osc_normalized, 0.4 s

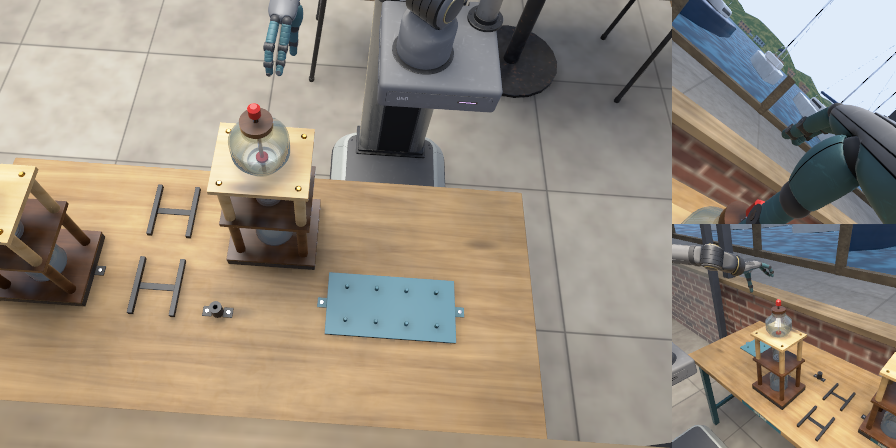R 419 -279 564, 47 -3 -88, 86 -17 47, 81, tips 12 -10 103, 18 86 105, 4 90 106. Base. Camera 1024 -179 1206, -45 0 -90, -6 100 3

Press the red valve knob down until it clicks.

done
